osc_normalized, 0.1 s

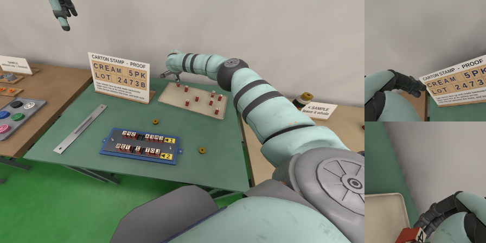R 722 -275 52, -6 -24 -97, 97 -23 0, 13, tips 13 26 104, 20 51 105, 5 52 105. L 542 64 414, 0 0 -100, -100 0 0, 81, tips 13 10 103, 20 -89 104, 5 -89 105. Base. Head -23 47. Camera 134 -32 506, 53 -27 -81, -39 -92 5

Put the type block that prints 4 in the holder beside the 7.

[-0.053, 0.051, 0.108, -0.010, 0.017, -0.014, 0.99, 0.000, 0.000, 0.000, 0.000, 0.000, 0.000, 0.000, 0.000, 0.000, 0.000, 0.000, 0.000, 0.000, 0.000, 0.000, -1.00, 0.000, 0.000, 0.000, 0.000, 0.000, 0.000, 0.000, 0.000, 0.000, 0.000, 0.000, 0.000, 0.000, 0.000]
